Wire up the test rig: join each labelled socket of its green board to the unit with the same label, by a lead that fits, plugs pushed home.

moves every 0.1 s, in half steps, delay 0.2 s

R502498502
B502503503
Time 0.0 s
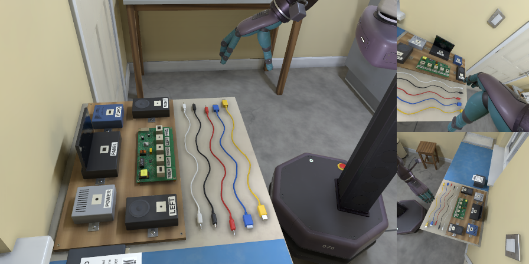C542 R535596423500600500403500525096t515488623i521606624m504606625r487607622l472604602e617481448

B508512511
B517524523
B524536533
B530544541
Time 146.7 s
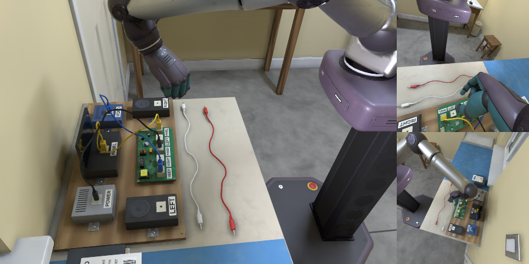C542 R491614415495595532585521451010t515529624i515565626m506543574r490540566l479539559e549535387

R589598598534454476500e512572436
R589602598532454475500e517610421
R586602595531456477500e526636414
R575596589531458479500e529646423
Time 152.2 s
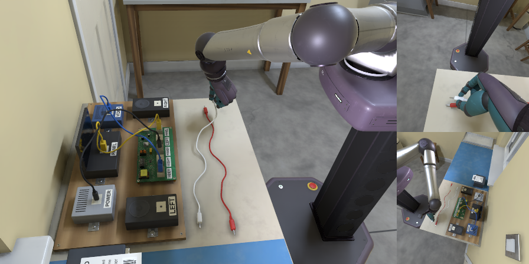C542 R520647451463585537585548476000t516536624i518557626m506545563r490542556l478541551e555549370

R448476444434526549500e479426592
R441478444434524543500
R439480443435524535500
R440480441436524526500
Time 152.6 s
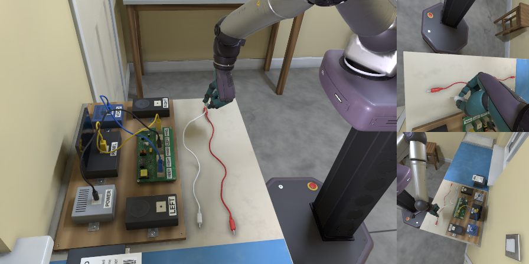C542 R513643440439578514560557444000t516536624i517557626m506545563r490543556l478542551e554530383

R438480440437526518500
R438480440437528510500
R436480440441530505500
R436482440445532500500
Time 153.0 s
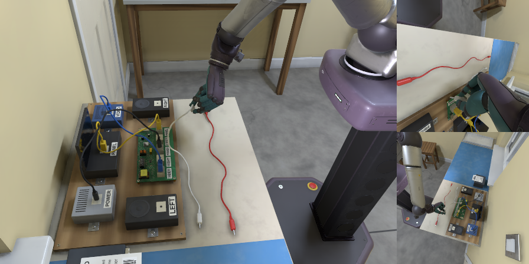C542 R502639429427568498540540418000t516536624i517557626m506545563r490543556l478542551e549526397

R437488442450530498500
R437496449459528496500
R442508461470522496500
R448520472480516497500e480534504
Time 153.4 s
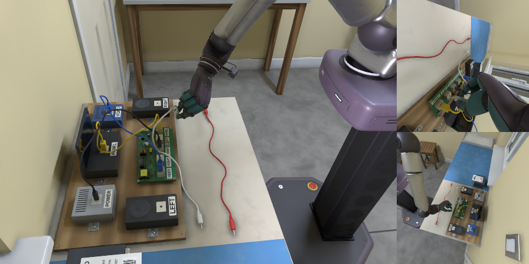C542 R491636419425565490523512403000t516536624i517557626m506545563r490543556l478542551e546526404

R461528484488510498500
R473530493t503515495i502484494m500500499
R485524499t503509497i501490496
R494518500
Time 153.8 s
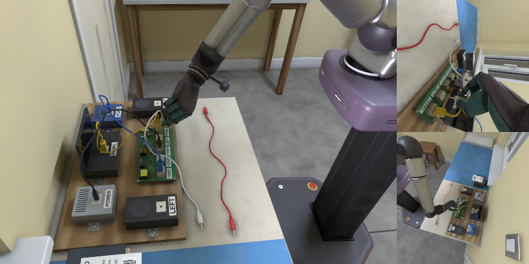C542 R482639413425565489513497401000t516536624i517557626m506545563r490543556l478542551e543531405

R500510500t501510497
hold
R502502501
hold
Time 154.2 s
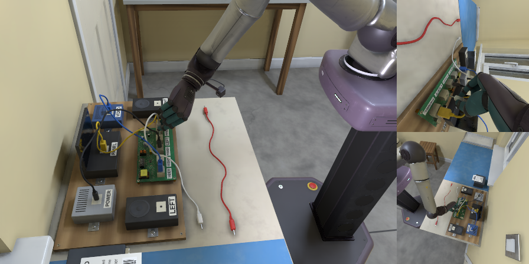C542 R480642413425565489512497401001t518535624i516557625m506545562r490543556l478542551e541534406

hold
hold
R503502499510500501500
R502506494519500500500
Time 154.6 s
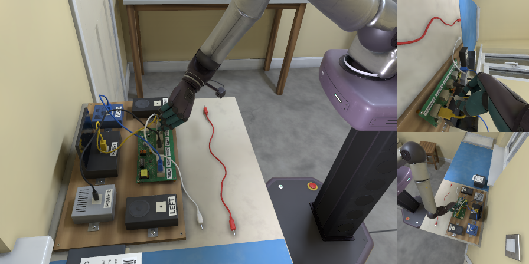C542 R480643413425565489512497401001t518535624i516557625m506545562r490543556l478542551e541534406

R504508495519500500500
R505508498
R502506501
R499504502
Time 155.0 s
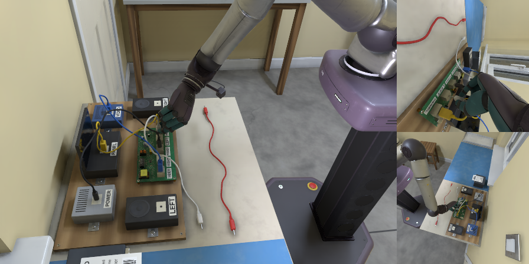C542 R480644412425566494512505401001t518535624i516557625m506545562r490543556l478542551e542534403

R496502499
R496502499
R498502499
R500504500t499511497
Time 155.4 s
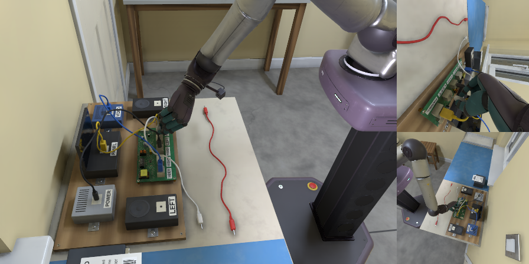C542 R479645412425566495512506401001t518535624i516557625m506545562r490543556l478542551e542534402

R504506501
R504508501
hold
Rt502513496i502487496
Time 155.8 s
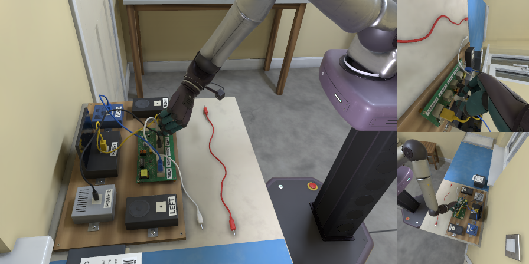C542 R479646412425566495512506401001t516535624i516557625m506545562r490543556l478542551e542535402

Rt502515495i502485495
R501502503t503517494i503483494
Rt503519493i504481492
Rt503521492i504479491
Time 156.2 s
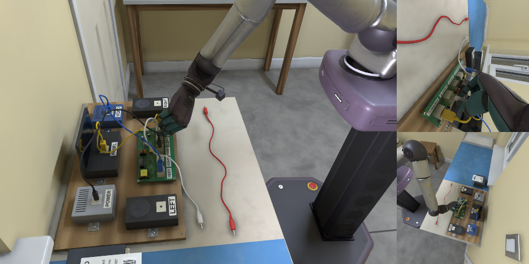C542 R479646412425566495512506401001t516535624i516557626m506545562r490543556l478542551e542535402

R501504503t503526489i503473487
R501508504t503527488i502473486
R501510504498500499500t504527488
R502512505496500499500t505527488
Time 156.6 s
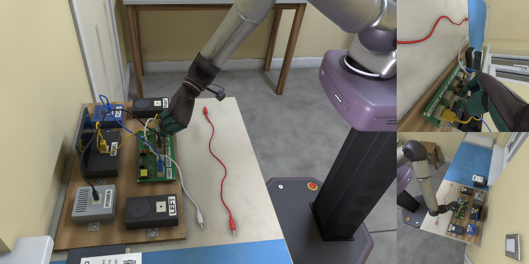C542 R479646412425566495512506401000t516536624i517557626m506545562r490543556l478542551e541535402

R502514507494500498500
R500514506494500500500
R501514504494500500500
hold
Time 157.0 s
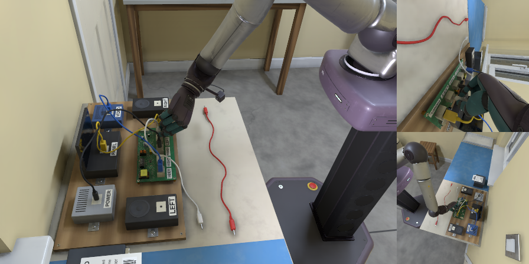C542 R480647412425566493512503401000t515536624i516557625m506545562r490543556l478542551e541536403

hold
hold
R501514504499500497500
R500518506497500497500
R500522506495500496500
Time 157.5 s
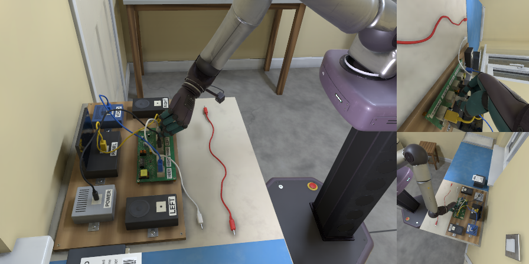C542 R480647412425565491512501401000t514536624i516557625m506545562r490543556l478542551e540538404

R500522506494502498500
Rt504526488
hold
R499514504499500497500
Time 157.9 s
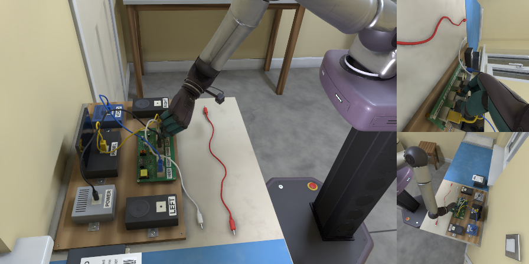C542 R480649412425566489512498401000t514537624i516557626m506545562r490543556l478542551e538539406

hold
hold
R499512502
R499508502504500499500
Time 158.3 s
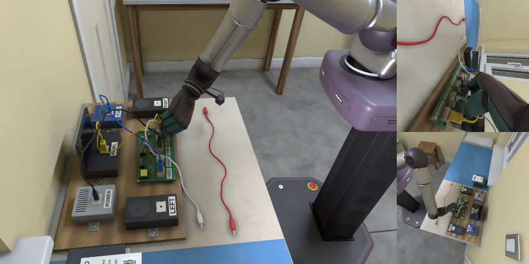C542 R480649412425565489512496401000t513537623i516557626m506545562r490543556l478542551e538540407

R501502498511500499500
R499494497516500501500
R499490496516500501500
R499488496513500500500
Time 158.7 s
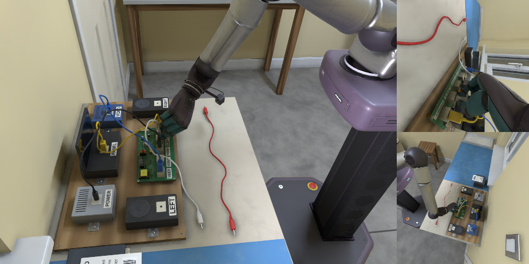C542 R480649412425566490512499401000t514537623i516557626m506545562r490543556l478542551e538539406

hold
hold
R500492500
hold
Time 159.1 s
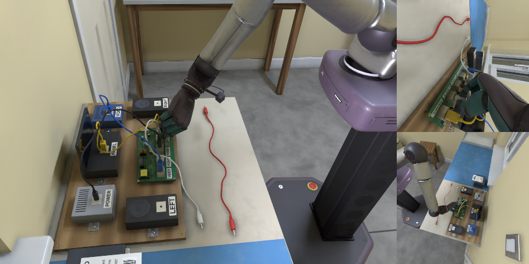C542 R479648412425566495512506401000t516536624i516557625m506545562r490543556l478542551e541537402

hold
R502498501t500514495i502486494
R502500501t499500500i500499500
R502502501t500498500i500502500
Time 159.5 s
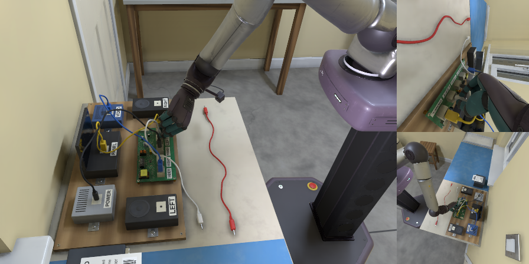C542 R479648412425566495512506401000t517536624i516557625m506545562r490543556l478542551e541536402

Rt500496500i500504500
Rt499494500i499507500m500500502r500499502l500499501
Rt498494500i499507500m500499507r501497503l501497503
Rt498497500i499504500m500499505r500498506l501498505
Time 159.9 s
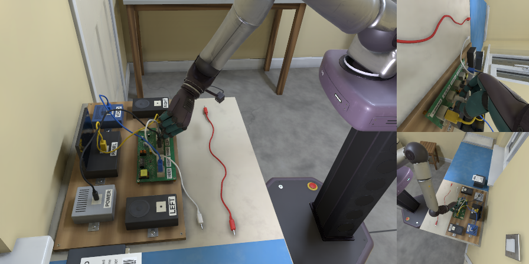C542 R479648412425566495512506401005t517532624i516560625m506545562r490543556l478542551e541537402

Rt499500500m500499507r500499504
Rm500500505r500500503l500500502
Rm500500505r500500502l500501503
Rr500500502
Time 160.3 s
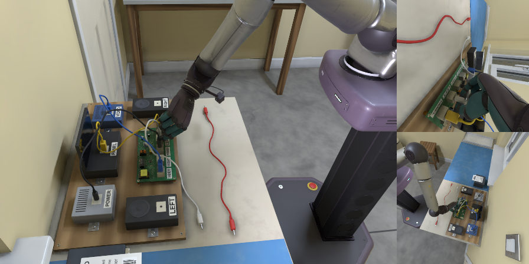C542 R479648412425566495512506401011t515528624i515565626m506543569r490540561l479539555e540537402

Rm500500502r500500502
Rr500500502l500500502
Rr500500502
Rr500500502
Rl501499500
Rl501499500
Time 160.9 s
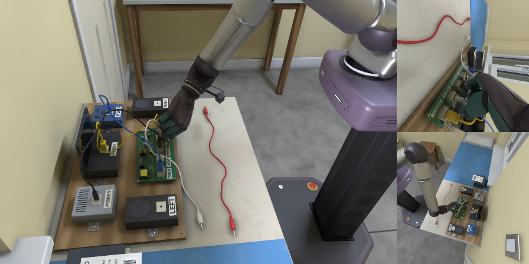C542 R479649412425566495512506401011t515529624i515565626m507543574r490540565l478540559e540537402

R508498503
R516492503500502500500
R527486501495504496500
R541478497491510489500
R554472491486516480500e522460497
R563466484478524471500e528450497
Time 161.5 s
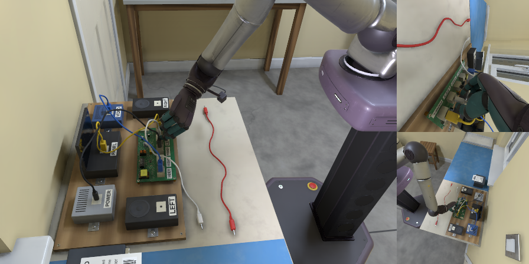C542 R481648412425567495511505401011t515529624i515565626m507543574r490540566l479539559e541536402

R564464475471532462500e532446500
R560468466464538456500e534446505
R554474460460540450500e529456508
R546482452459542448500e525462509
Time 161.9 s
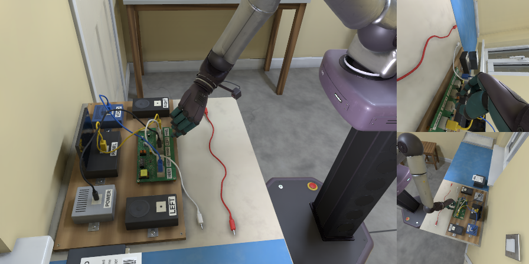C542 R491643410435576496499494400011t515529624i515565626m507543574r490540566l479539559e545528402

R534492446460542446500
R524502438460544446500
R514510435459544448500
R509516431459544448500
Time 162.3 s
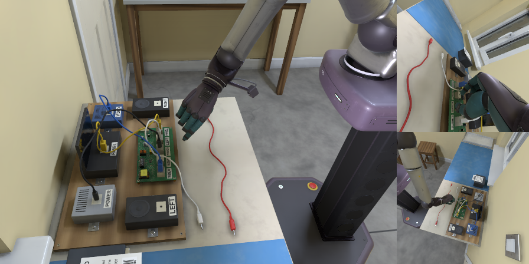C542 R500641402458590490471476408011t515529624i515565626m507543574r490540566l479539559e550521403

R507520431459544448500
R505522430459544448500
R505522430459544448500
R507524432459544448500
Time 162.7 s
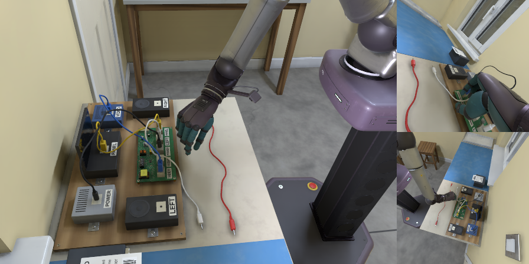C542 R502643390483595475440470426011t515529624i515565626m507543574r490540566l479539559e549521404

R507524432459544448500
R507524432459544448500
R508524435462542451500e480532502
R508520441466538457500
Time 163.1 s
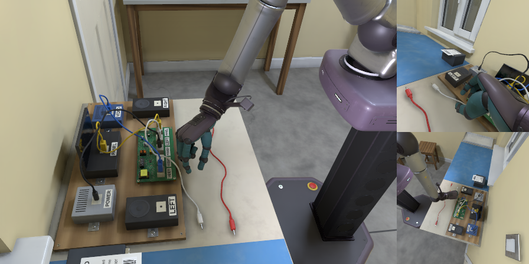C542 R504647377503589454416477451011t515529624i515565626m507543574r490540566l479539559e546525406

R508518454472530465500
R505510468479520476500
R504508482488512485500
R503502491494506492500
